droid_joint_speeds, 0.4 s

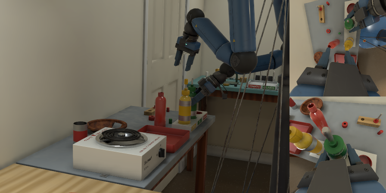R joints -43 -24 102 -7 -32 9, 349 20 112, 58 46 -68, 63 -78 1, 57. L joints -19 -18 142 0 -106 -70, 343 124 291, 30 -10 -95, -95 -3 -30, 49. Torso joints 845. Base. Camera -582 1660 521, 58 -79 -21, -80 -60 2

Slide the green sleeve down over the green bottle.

[0.00, 0.00, 0.00, 0.01, 0.00, -0.01, 0.19, 0.00, 0.00, 0.00, 0.00, 0.00, 0.00, 0.48, 0.000, 0.000, 0.000, 0.000]
